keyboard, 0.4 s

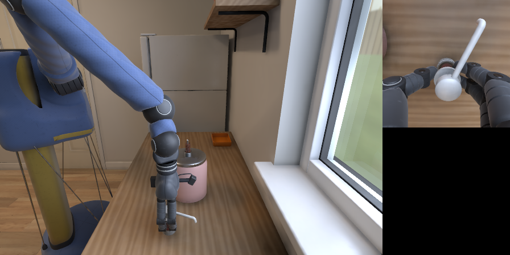R -76 502 533, -1 100 0, -2 0 -100, 30, tips 0 -27 176, 15 23 177, -15 27 178. Base. Camera 548, 0 34 94, 100 1 0

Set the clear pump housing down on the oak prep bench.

> r1 thumb 0 -28 11 index 0 17 5 middle 0 25 8
